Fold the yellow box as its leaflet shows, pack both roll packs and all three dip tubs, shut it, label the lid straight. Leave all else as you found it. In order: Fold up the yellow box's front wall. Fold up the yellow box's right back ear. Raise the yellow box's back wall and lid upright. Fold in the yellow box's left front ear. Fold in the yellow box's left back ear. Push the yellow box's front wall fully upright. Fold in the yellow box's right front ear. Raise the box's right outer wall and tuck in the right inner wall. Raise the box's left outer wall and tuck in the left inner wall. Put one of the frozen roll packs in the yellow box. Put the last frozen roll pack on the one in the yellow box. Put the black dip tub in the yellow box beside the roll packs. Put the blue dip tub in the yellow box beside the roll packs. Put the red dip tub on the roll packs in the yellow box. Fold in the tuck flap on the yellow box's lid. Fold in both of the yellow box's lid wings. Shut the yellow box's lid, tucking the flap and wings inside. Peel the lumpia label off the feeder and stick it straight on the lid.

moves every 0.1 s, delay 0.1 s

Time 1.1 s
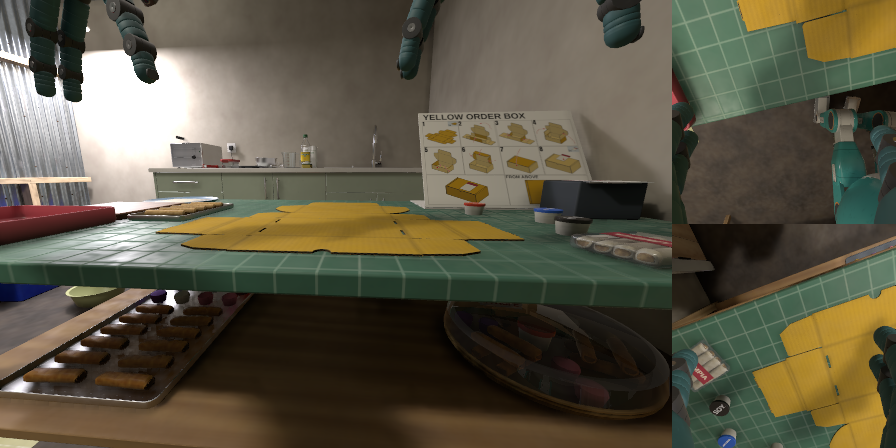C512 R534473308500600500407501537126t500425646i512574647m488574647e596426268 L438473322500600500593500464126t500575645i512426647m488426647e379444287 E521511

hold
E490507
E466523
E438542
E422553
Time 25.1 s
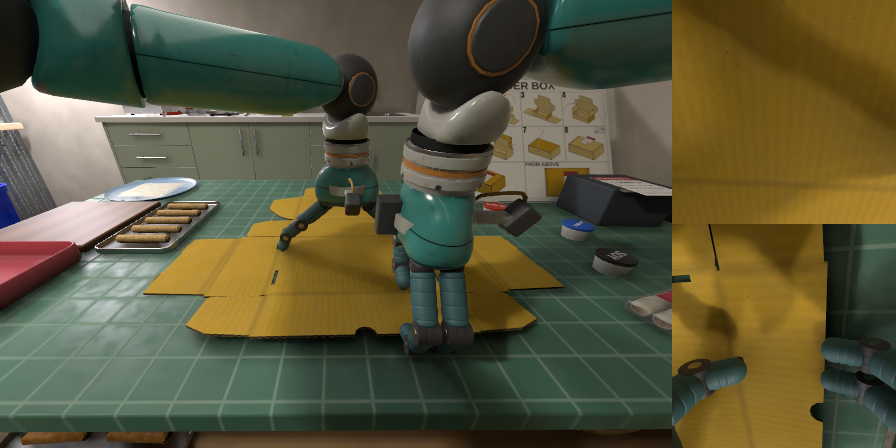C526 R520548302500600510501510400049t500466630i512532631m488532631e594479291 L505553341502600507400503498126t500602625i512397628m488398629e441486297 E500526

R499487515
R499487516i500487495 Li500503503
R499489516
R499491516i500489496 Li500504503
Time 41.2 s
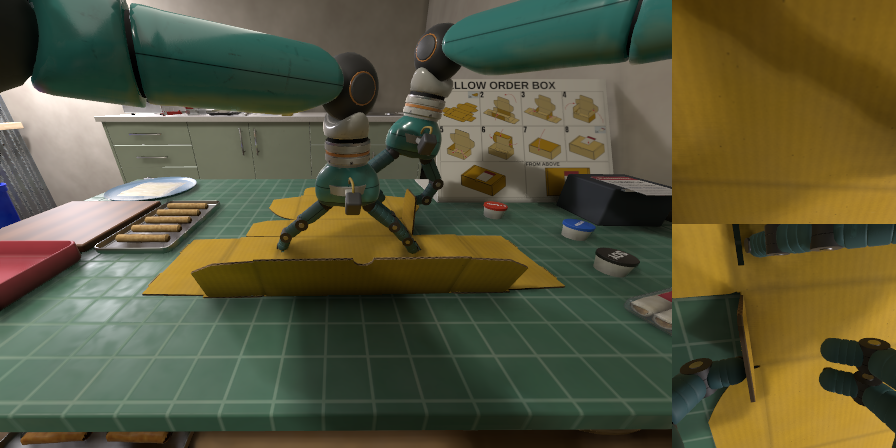C526 R527542361483598500402483497044t500469630i512530631m488530631e576479297 L505553340502600506400503498126t500602625i512398628m488398629e441486297 E500526

R504501500502500500500t500506500i500495500m500495500 L499498496
R504501500502500499500i500495500m500495500 L500493493
R503502499503500499500i500495500m500495500 L500491488500500500500t500493505i500505504
R503503498503500500500t500503500i500495500m500495500 L498494482500499500500t500499500i500497498m500499499
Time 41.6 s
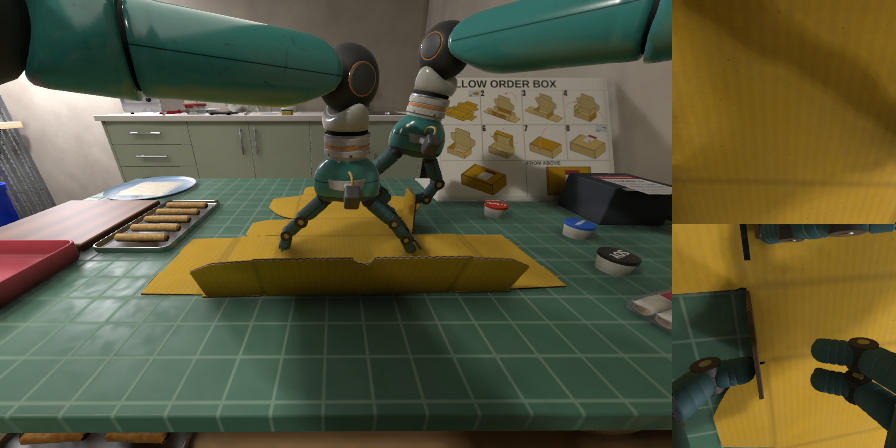C526 R529542361484599504401484497033t500474630i512524631m488524631e580479296 L505550338502600505400502499126t500592633i512404633m488399629e439485297 E500526

R504503499503500500500i500495500m500495500 L498498476500499500500t500508494i500494495
R504503500502500499500t500503500i500495500m500495500 L498500474500499500500t500510492i500494495
R503503499502500499500t500503500i500495500m500495500 L498501475500499500500
R504503499503500500500t500504499i500495500m500495500 L499504482499499500500
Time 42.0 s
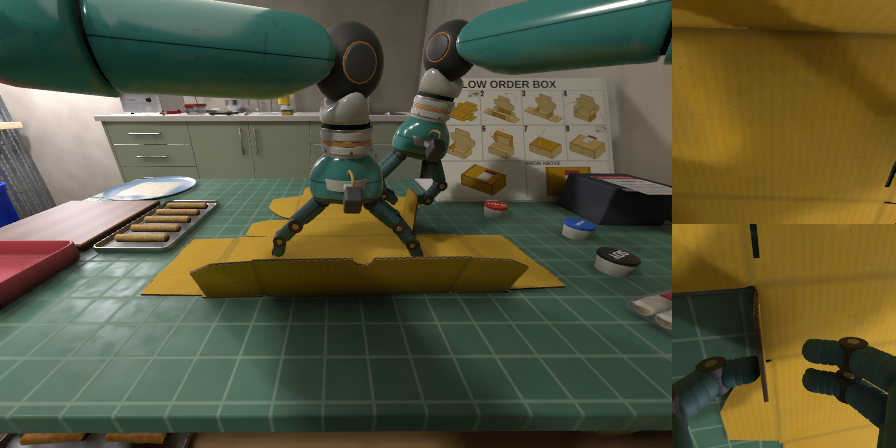C526 R530542361484598508401485496025t500477630i512519630m488518631e583480295 L504548328502600506400502498126t500599628i512400630m488399629e433486296 E500526

R504503499503500500500t500504499i500495500m500495500 L500507491
R504503499502500499500t500504500i500495500m500495500 L500510496t500501499
R504503499502500499500t500504500i500495500m500495500 L500510499
R504502499503500500500t500504500i500495500m500495500 L500510500
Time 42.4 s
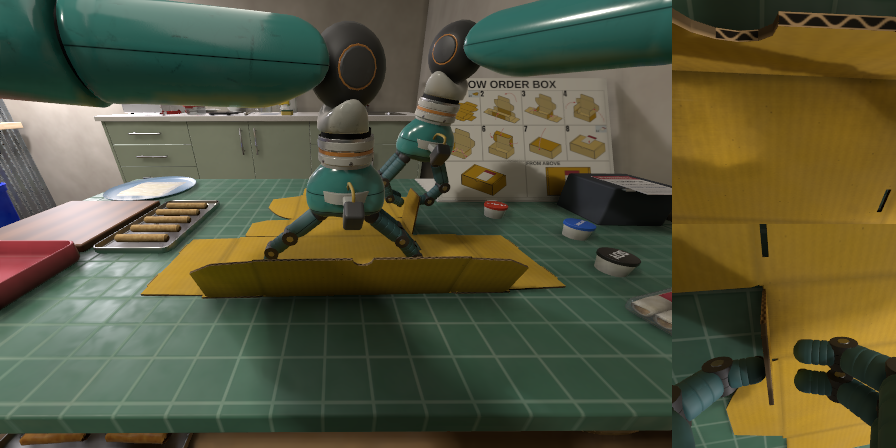C526 R532543360485598512401486495015t500481630i512513631m488513631e586480294 L504551324502600505400502497126t500601626i512400630m488399629e432488295 E500526

R504502500503500500500t500505500i500495500m500495500 L501509500
R503502500502500499500t500505500i500495500m500495500 L500509499i500498499
R502503500501500499500t500505500i500495500m500495500 L500511499
R501502500501500500500t500505500i500496500m500496500 Lt500501500i500498499m500498499
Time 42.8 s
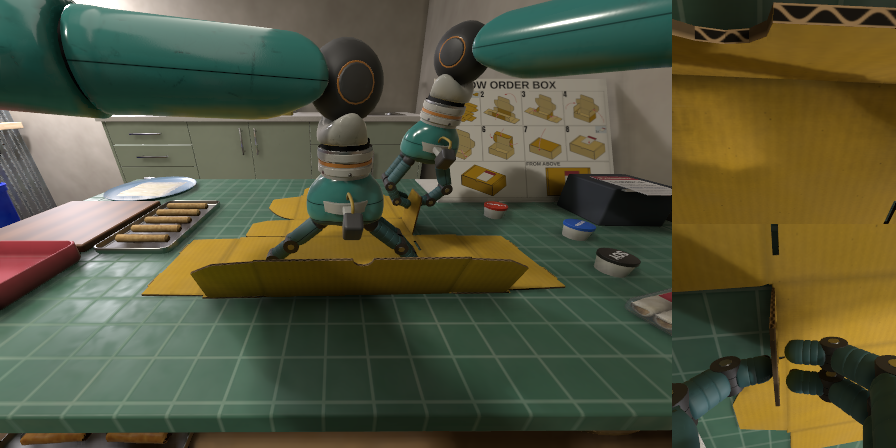C526 R533543361486598516401487495004t500486630i512507631m488507631e589481293 L504553324503600506400503497126t500602625i512398628m488399629e432489295 E500526

Rt500505500 Lm500498499
Rt500504497i500497498m500497498
Rt500510492i500491494m500491494 Li500502501
Rt500516487i500486490m500486490 L499509499m500501501
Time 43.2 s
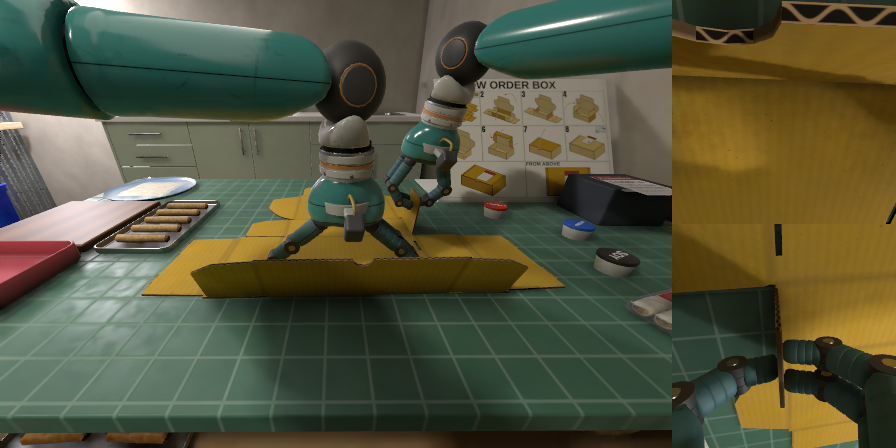C526 R534543360486597517401486494000t500489630i512506631m488505631e589481293 L504553324502600506400502497126t500603625i512395627m488396627e433489295 E500526

Ri500486490m500486490 Li500503502m500502501
Rt500517488i500485491m500485491 Lt500499501
Lt500498501m500502501
Li500502502
Ri500485490m500485490
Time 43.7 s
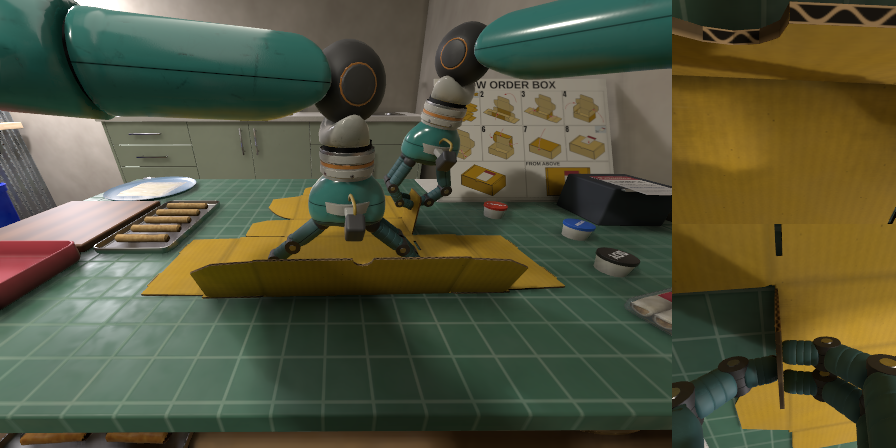C526 R534543360486597517401486495000t500490629i512505630m488504631e589481293 L504553324502600506400502497126t500602625i512396627m488397628e433489295 E500526

Lt500498501i500503502
hold
Lm500502501
hold
Li500503502
R500500500 Li500503502
hold
Li500503502
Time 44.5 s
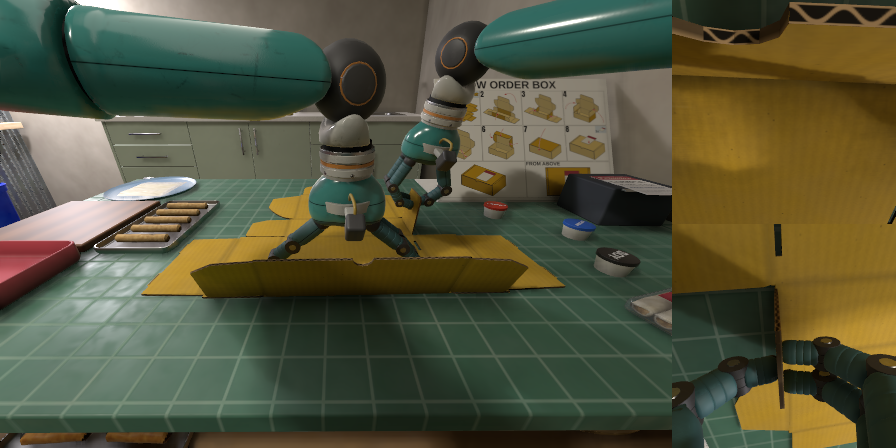C526 R534543360486597517401486495000t500490629i512505631m488504631e589481293 L504553324502600506400502497126t500602625i512397628m488398629e433489295 E500526

Lt500498501
R500500500
R500499497501500500500e505496498
R500497493502500500500
R500495489503499500500 Lm500500499
R501495487503500500500 Li500504502
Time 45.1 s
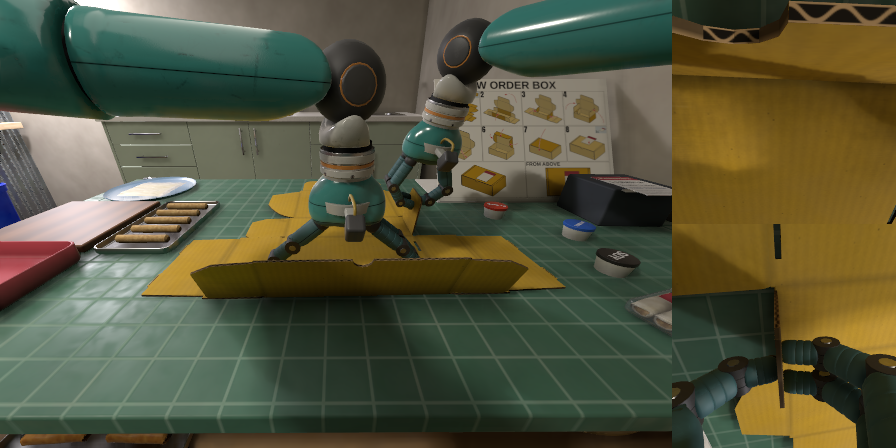C526 R534542359486597520401487494000t500490630i512504631m488504630e593480291 L504553324502600506400502497126t500602625i512397628m488398629e433489295 E500526

R500496486503500500500
R499497484503500500500 Lm500499499
R499498482503500500500
R499500481502499500500 Li500502501
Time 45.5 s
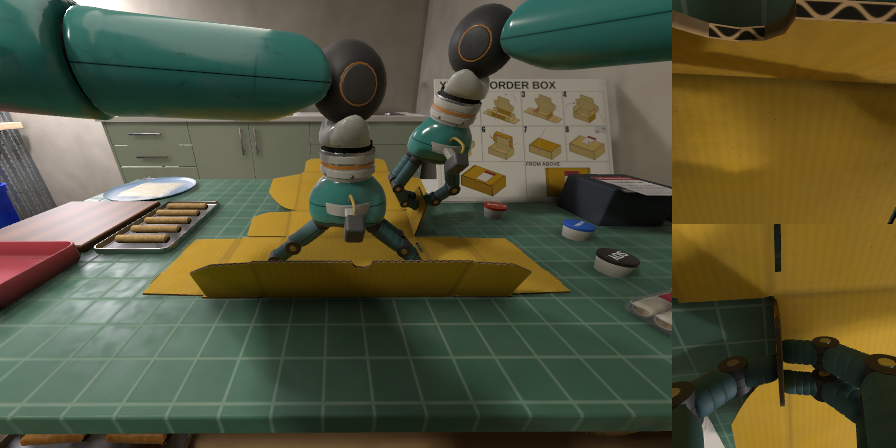C526 R534540354486595527401487494000t500489630i512504632m488504630e599479288 L505553324503600506400503499126t500602625i512399629m488399629e433489295 E500526

R499503481502500501500
R499505481503501501500t500518486i500485488m500486492 Lm500498498
R498508481505502501500 Lt500499502
R498511482506503501500
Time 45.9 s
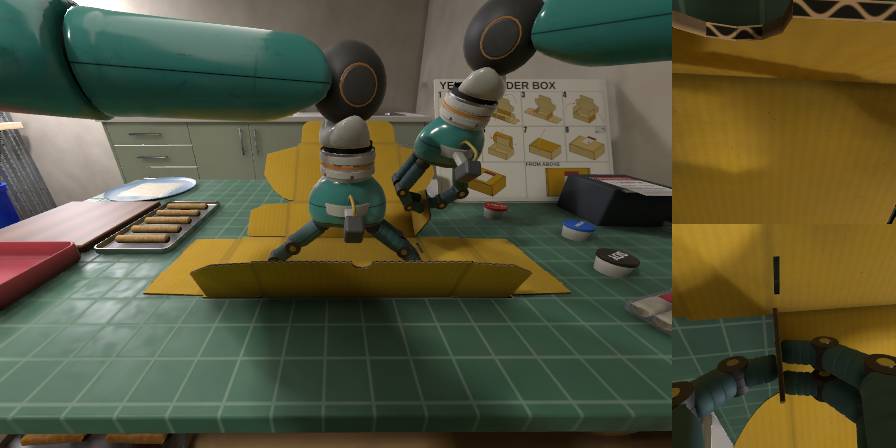C526 R534539347486593534401487493000t500489630i512504631m488504629e604480285 L504553324502600505400503499126t500602625i512398629m488398629e433489295 E500526

R498514482506503501500
R499516483505503501500 Li500502501
R500518484503502501500
R500519487501502501500 Lt500496503
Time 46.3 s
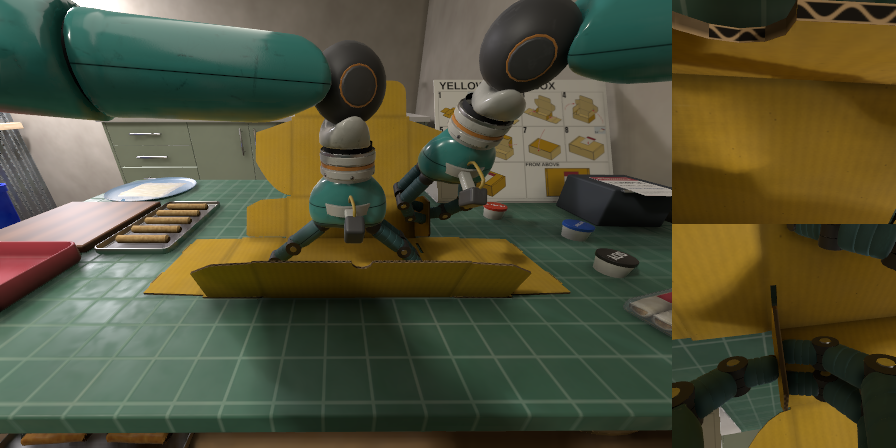C526 R534542342487588546401487496000t500490630i512504632m488505629e608483282 L505553324503600506400503499126t500604625i512398629m488398629e433489295 E500526

R500519492500501501500t500517487i500484486m500486493 Li500501501
R501518497 Lm500497498
R501518499
R501517501i500485489m500485492e499504500
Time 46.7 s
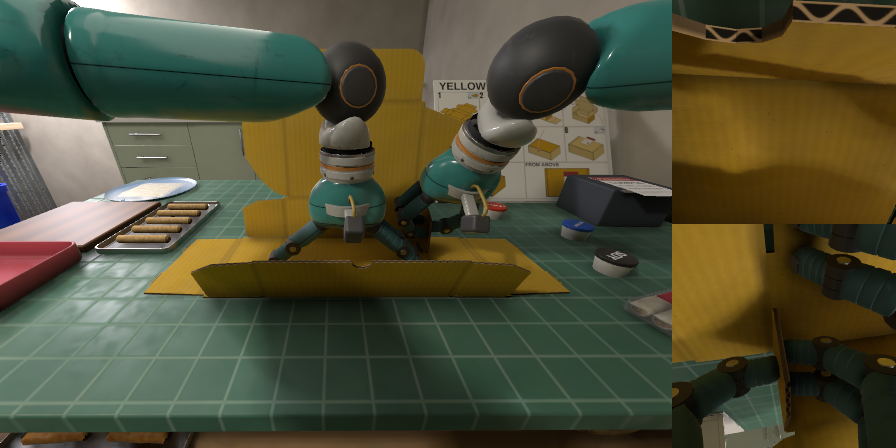C526 R533546339487587548401487496000t500490628i512505631m488505629e609485280 L504553324502600506400502499126t500603625i512397628m488396627e433489295 E500526

R501516503 Lt500497503
R501515504 Lm500501501
Lt500496503i500504503m500502501
hold
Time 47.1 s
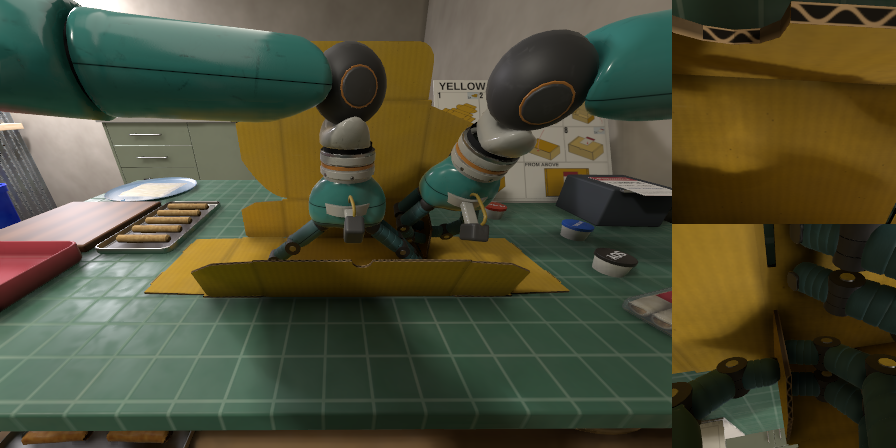C526 R533547339486587548401487496000t500490626i512505631m488505629e609485281 L504553324502600506400502499126t500602625i512397628m488396627e433489296 E500526

Lm500502501
hold
L498509502
L497505502m500501500
L496501502i500504503
L494495502e495493501
L487488502
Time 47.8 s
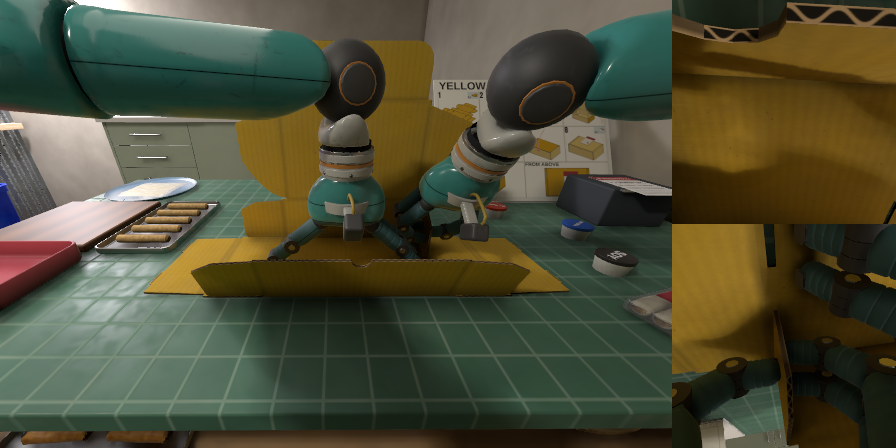C526 R533547338486587548401486496000t500490626i512505631m488505629e609485281 L503552324502600505400502498126t500600627i512399629m488400630e432488296 E500526

L469481502500500500500t500501500i500499500m500497498
L454477501500501500500t500503498i500498498
L451471501i500497498
L454467501499500500500t500502498
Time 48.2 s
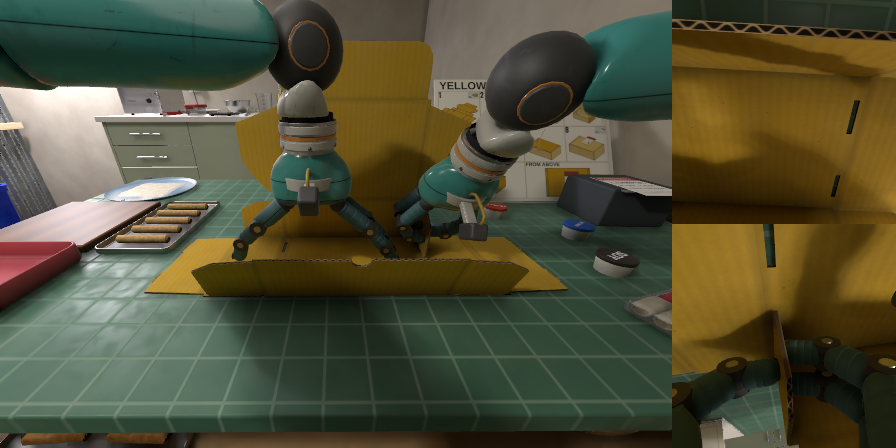C526 R533547339486587548401487496000t500490626i512505631m488505629e609485280 L488543324502600506400502499126t500601627i512399630m488398629e415482293 E500526

L456468501497496498500i500499499
L457473500495488493500
L458483499491474486500e451491472
L459490498488464480500
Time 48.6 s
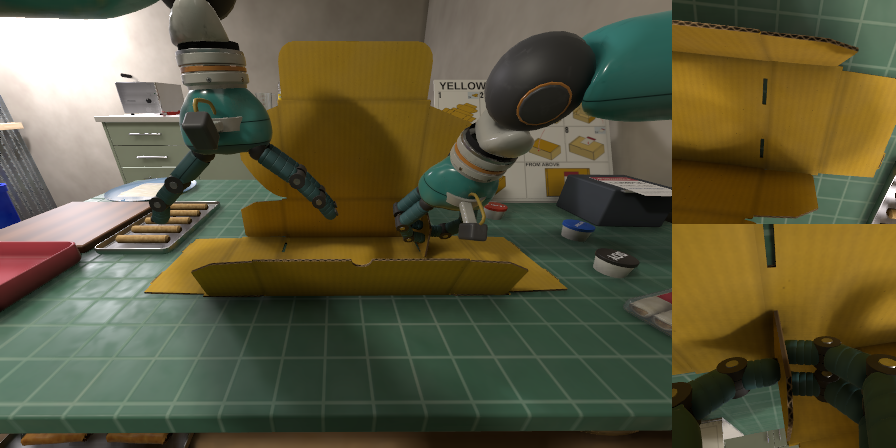C526 R533547339486587548401486496000t500490626i512505631m488505629e608485280 L469529323510599502402510485126t500602626i512398629m488398629e395475284 E500526

L459493498486460478500
L463496499485460478500
L474504504481461478500
L485513508478463478500
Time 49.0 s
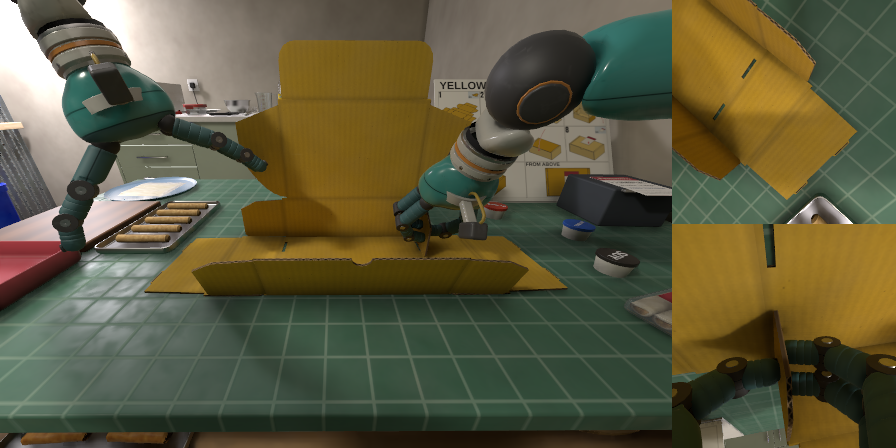C526 R533547339486587548401486496000t500490627i512505631m488505629e609485281 L453526322544590498436529429126t500602625i512399629m488398629e377477266 E500526

L495520513475465477500
L502525515475469478500
L509529513479475482500e505527497
L514531509485482487500e508524499
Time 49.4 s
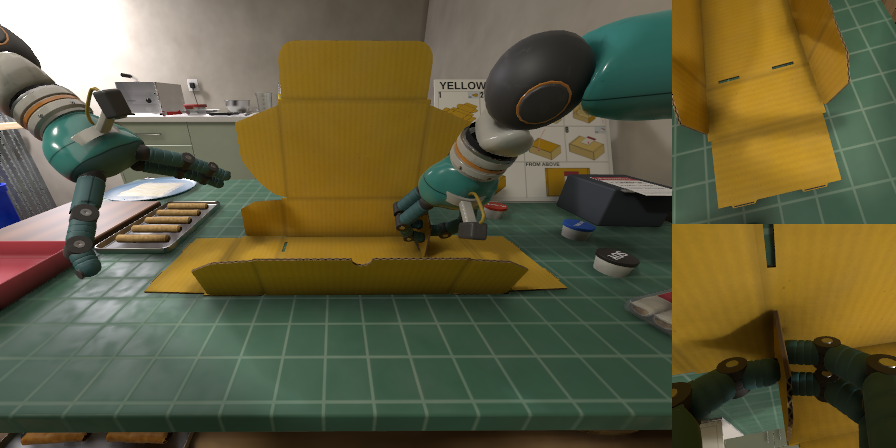C526 R533547339486587548401486496000t500490626i512505631m488505629e609485281 L451534327573568498488510401126t500602625i512399629m488398629e376487262 E500526

L517530505492491494500
L516524503498497498500
L509514501
hold
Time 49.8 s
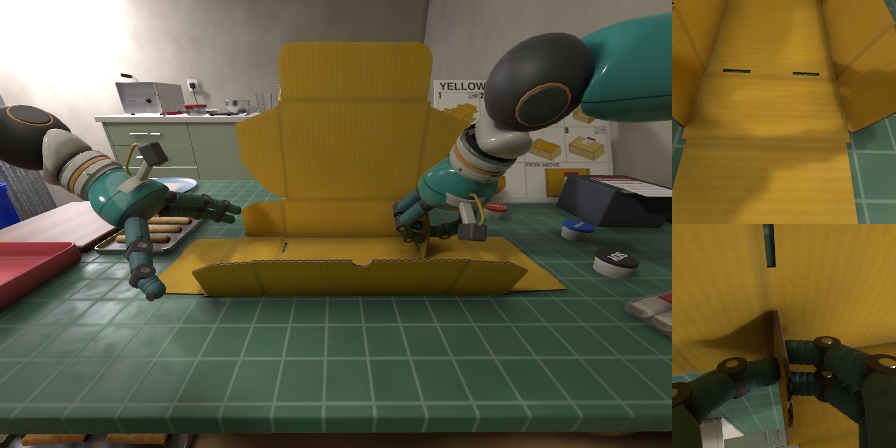C526 R533547339486587548401486496000t500490626i512505631m488505629e608485280 L458546329579561501501500400126t500602625i512399629m488398629e380495262 E500526

hold
hold
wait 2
L501502502
hold
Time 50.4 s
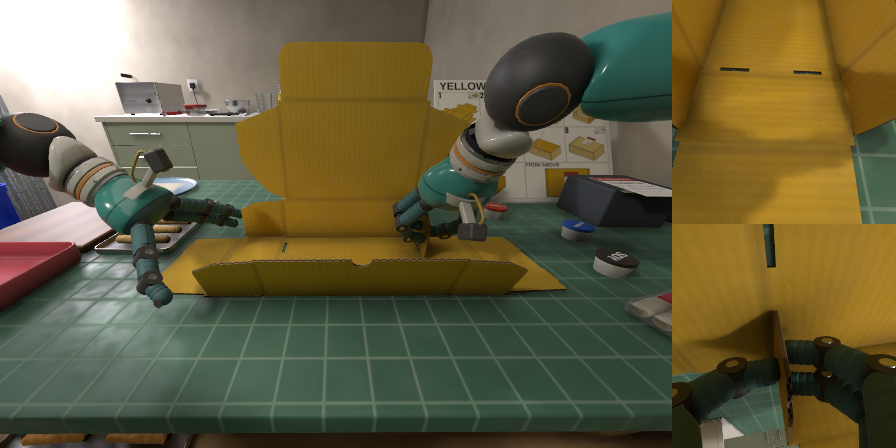C526 R533547339486587548401486496000t500490627i512505631m488505629e608485280 L458546329579561501501500400126t500602625i512399629m488398629e380495263 E500526

hold
L508501503
L516501504t500496504i500505503m500505503
L517500504t500488510i500513508m500513508
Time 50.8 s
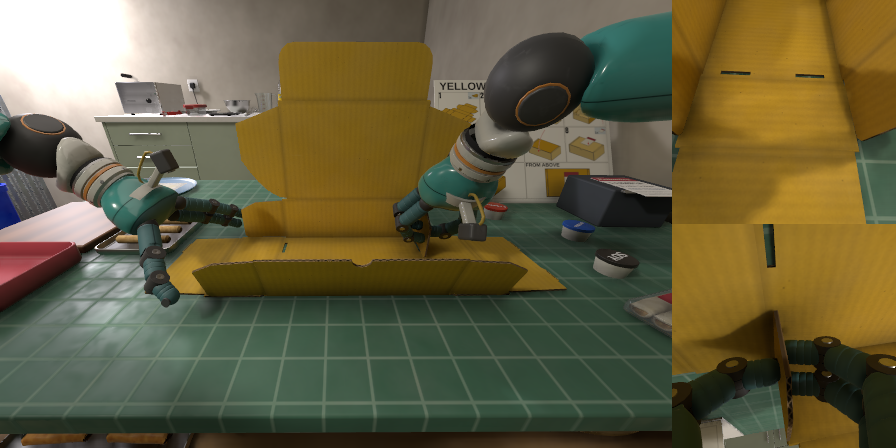C526 R533547339486587548401487496000t500490626i512505631m488505629e608485280 L462546330579561501501500400126t500602626i512400630m488399629e382496264 E500526

L514500503t500488510i500513508m500513508
L509499502t500487510i500499499m500513508
L504498502t500495504m500511507
L502497502t500503498m500512508
